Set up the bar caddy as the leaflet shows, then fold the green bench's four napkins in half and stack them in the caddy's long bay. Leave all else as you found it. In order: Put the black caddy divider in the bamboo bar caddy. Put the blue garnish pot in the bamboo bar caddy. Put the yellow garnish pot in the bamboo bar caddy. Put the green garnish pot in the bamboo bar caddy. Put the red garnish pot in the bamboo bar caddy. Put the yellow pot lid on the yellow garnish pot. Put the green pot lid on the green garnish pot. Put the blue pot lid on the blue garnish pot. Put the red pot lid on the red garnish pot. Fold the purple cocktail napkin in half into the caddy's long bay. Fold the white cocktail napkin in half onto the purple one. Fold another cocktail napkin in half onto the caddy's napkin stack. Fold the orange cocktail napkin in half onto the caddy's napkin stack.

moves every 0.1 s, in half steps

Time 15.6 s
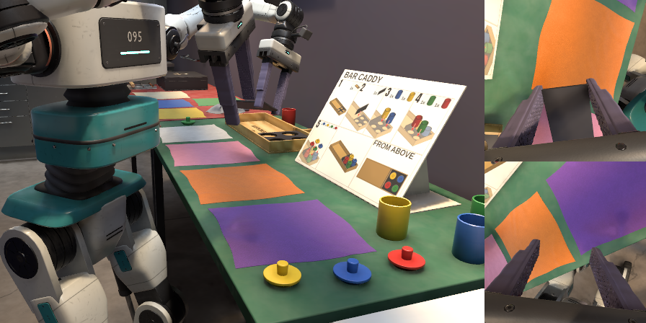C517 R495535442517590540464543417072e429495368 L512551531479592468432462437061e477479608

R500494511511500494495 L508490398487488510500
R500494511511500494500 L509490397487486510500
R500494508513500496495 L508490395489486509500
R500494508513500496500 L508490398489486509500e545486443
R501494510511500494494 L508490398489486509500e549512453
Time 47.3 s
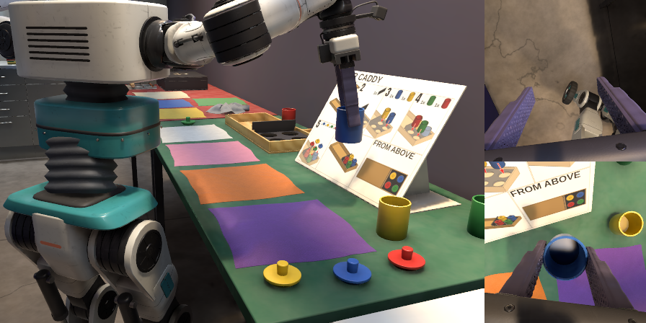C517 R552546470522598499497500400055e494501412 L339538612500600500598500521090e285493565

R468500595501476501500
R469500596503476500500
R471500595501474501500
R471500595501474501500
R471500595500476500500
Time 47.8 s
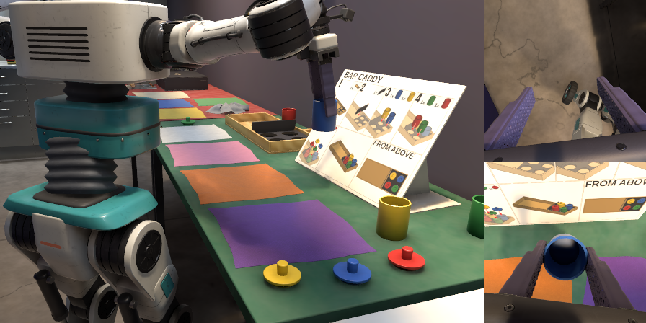C517 R543546496520598504520500402055e511499423 L339538612500600500598500521090e285493565

R471500595501476499500
R471500595503474500500
R471498595501474501500
R474498595501476501500
R475500596500476500500
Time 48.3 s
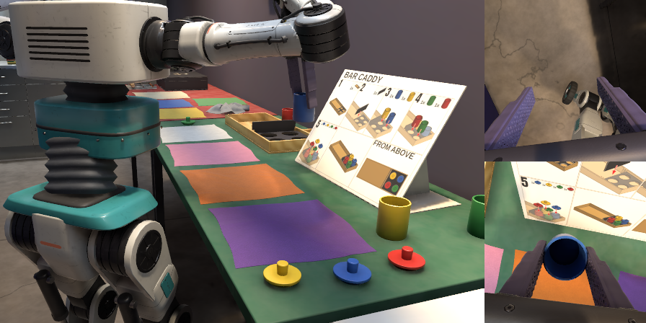C517 R535546522519598509543501410055e531502445 L339538612500600500598500521090e285493565

R476502595501474499500
R482504592501476499500
R491504592501476499500
R498506593501476501500e520522590
R505510592501478501500e512516579
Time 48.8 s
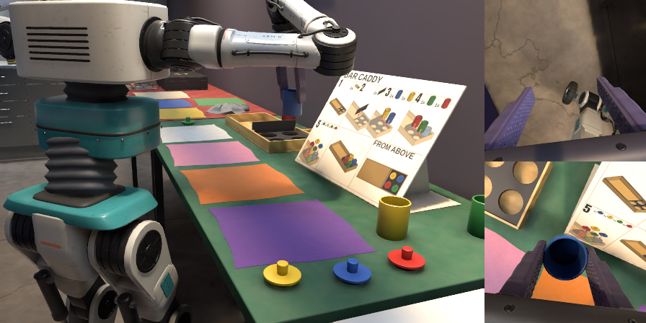C517 R531547545516598513561500421055e541510473 L339538612500600500598500521090e285493565

R513512592501478499500
R520514590501478499500
R529516590501480499500
R534516587503480497500
R537518587503480497500
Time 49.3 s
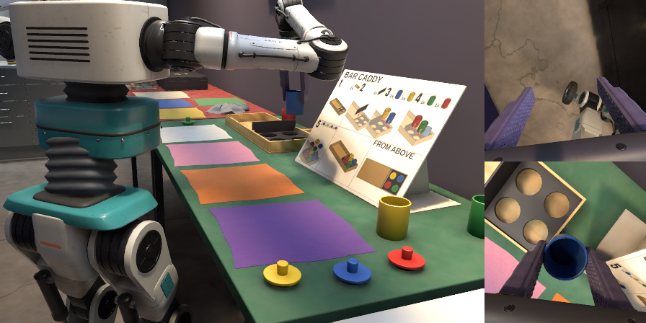C517 R537551573513598516577500436055e541514494 L339538612500600500598500521090e285493565

R537520587501480499500
R533532575501482499500
R526544556504486499500
R516556532504492499500
R507560513
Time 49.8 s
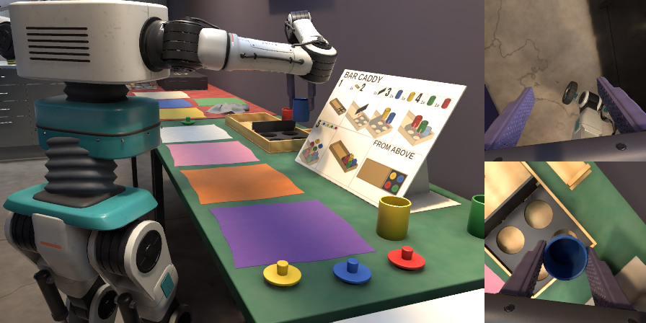C517 R544561590510598519585501448055e538518506 L339538612500600500598500521090e285493565

R504550501
R501536499500500500500
R501520499
hold
hold
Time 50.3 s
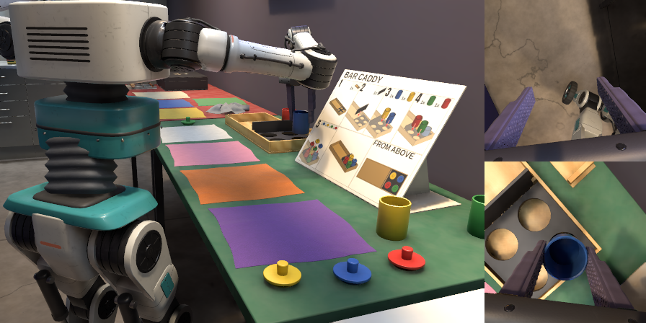C517 R544570591511598519585501448055e538521505 L339538612500600500598500521090e285493565

hold
R499504499
R499510499
R500516500
R500520500
R500520500
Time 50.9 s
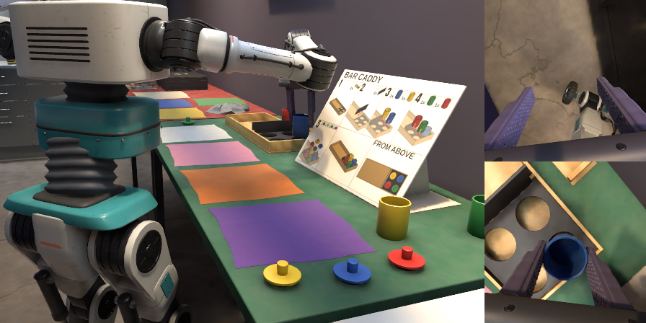C517 R544573591511598519585501448055e538522504 L339538612500600500598500521090e285493565

R500520500
R500522500
R500522500
R500520500
R500516500
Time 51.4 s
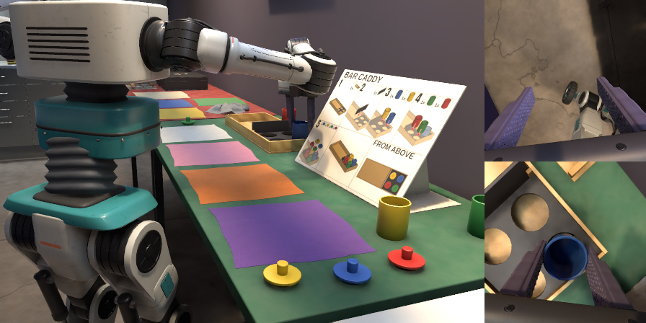C517 R544579591511598519585501448055e538524504 L339538612500600500598500521090e285493565

R500512500
R500508500
hold
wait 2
R500500500500500500513
hold
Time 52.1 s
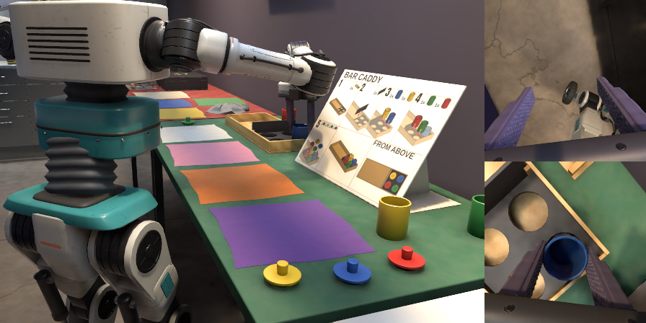C517 R544581591511598519585501448055e538525503 L339538612500600500598500521090e285493565

hold
hold
hold
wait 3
R497476497
R494452494
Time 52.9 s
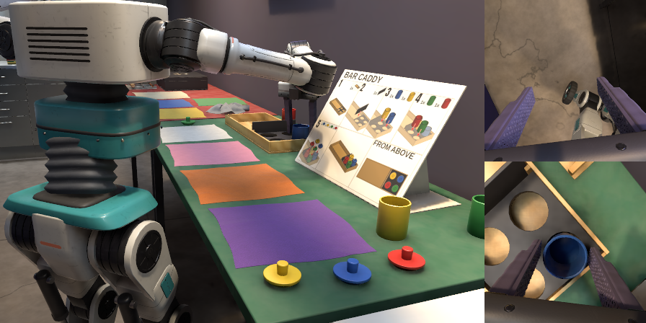C517 R544579590511598519586501448068e538524503 L339538612500600500598500521090e285493565

R494432492
R493422484
R487424470500504500500
R481436456500510500504
R476454439497518500500
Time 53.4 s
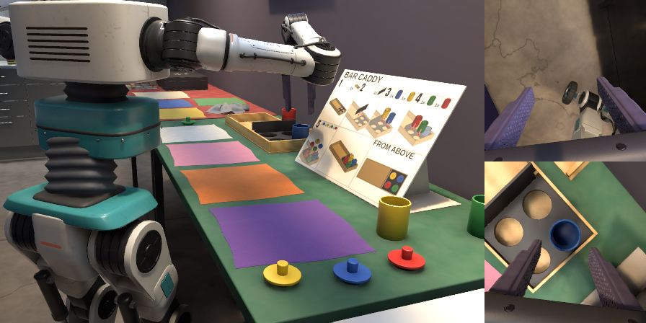C517 R541560584512597519584501445068e540518500 L339538612500600500598500521090e285493565

R470468422497524500506
R468478412499526501500
R467484408499528501503
R470486405499528501500
R475488405497526503500
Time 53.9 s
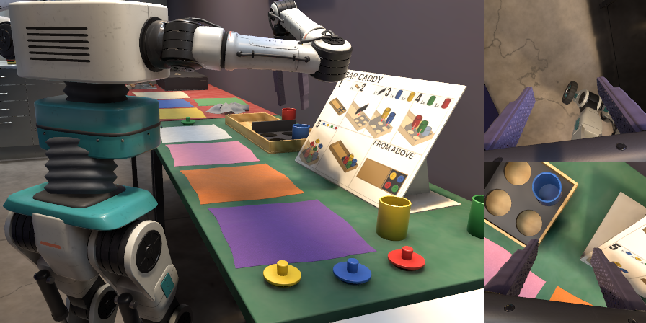C517 R533553560516597515568500426076e542514483 L339538612500600500598500521090e285493565

R481490405497526503500
R488492404497528503500
R497494404499528501500
R504496405499526501500
R511500404499526501500
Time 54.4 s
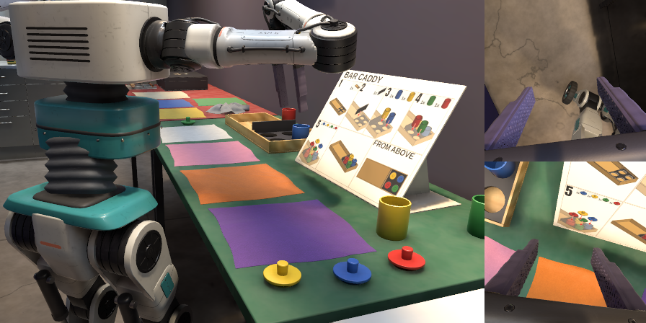C517 R531551534519598510547500412076e538506458 L339538612500600500598500521090e285493565

R518500402499526501500
R523500402499526501500e439470397
R526502402499526501500
R526504402499526501500
R526502402499526499500
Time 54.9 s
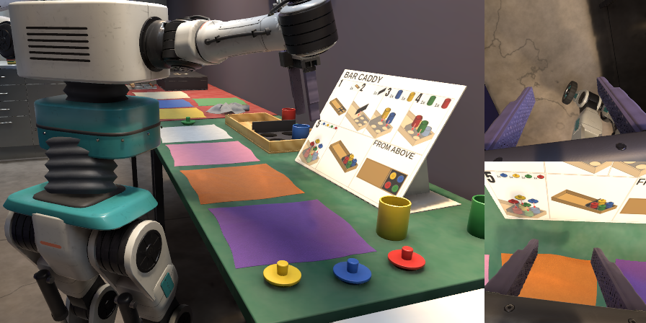C517 R536551510520598506526500403076e519498430 L339538612500600500598500521090e285493565

R528502404499526499500
R528502404499526501500
R528502404499528501500e425504451
R526502402499528499500
R526502402499526499500
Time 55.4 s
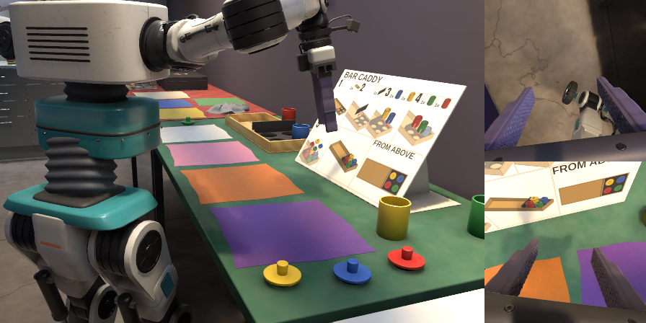C517 R544552481521598500498500400076e497497414 L339538612500600500598500521090e285493565

R526502402499526499500
R528504404499526499500
R529508405500526500500e457514486
R531516409499524501500e476546487
R533526415497524500500e494578492
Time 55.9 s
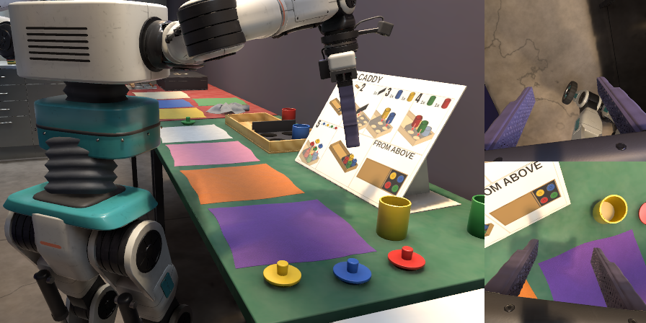C517 R552554454520598495474501403076e483502409 L339538612500600500598500521090e285493565

R538536419499522499500e503588500
R538542425499520499500e506576506
R535542433497518500500e507554507
R531538446497514500500e504528504
R524530462499510499500e503514503
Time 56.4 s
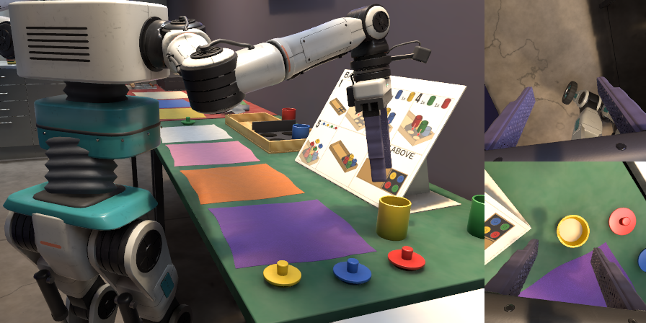C517 R561565435518598491457500409076e484519409 L339538612500600500598500521090e285493565

R518520473499508499500
R510510484
R504502496499502499500
hold
hold
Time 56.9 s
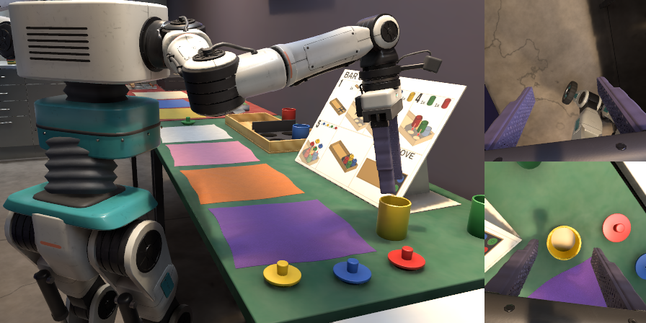C517 R564568431518598490454500411076e484520410 L339538612500600500598500521090e285493565

R503510500
R504524499e499514501
R507536499e501536507
R510544499e504552513
R510546499e500500500
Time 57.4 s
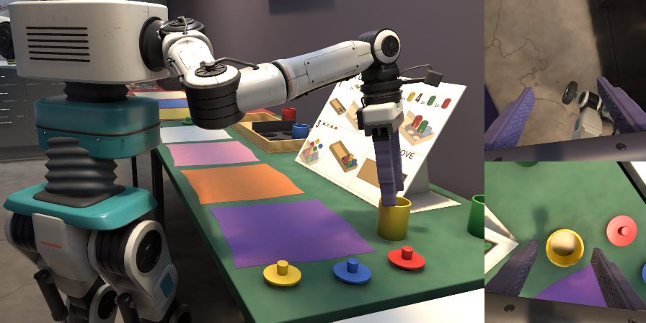C517 R565575431519598490454500411076e485526411 L339538612500600500598500521090e285493565

R508544497e494456489
R506532497e497460492
R504520499501498499500e500480497
R503510500e497488497
Re500500500
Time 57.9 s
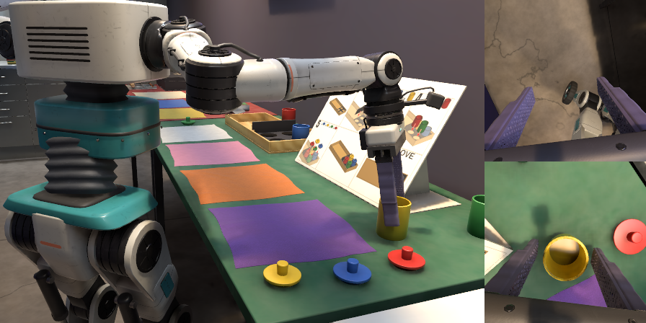C517 R567583430519598491455500411076e484519409 L339538612500600500598500521090e285493565

hold
hold
R500500500500500500495
hold
hold
hold
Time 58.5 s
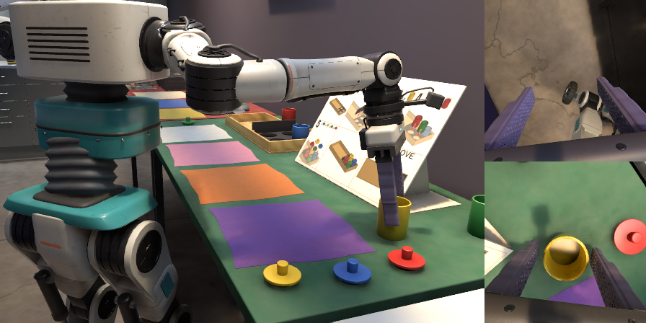C517 R567583430519598491455500411071e484519410 L339538612500600500598500521090e285493565

R500500500500500500495
hold
R500500500500500500495
hold
R500500500500500500495
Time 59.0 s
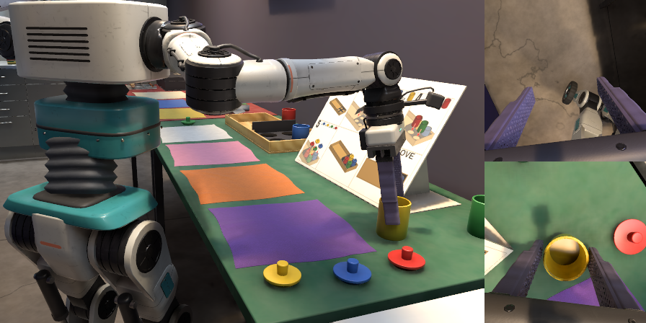C517 R567583430519598491455500411058e484519410 L339538612500600500598500521090e285493565

hold
R500500500500500500495
hold
R500500500500500500495
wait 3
R497476500
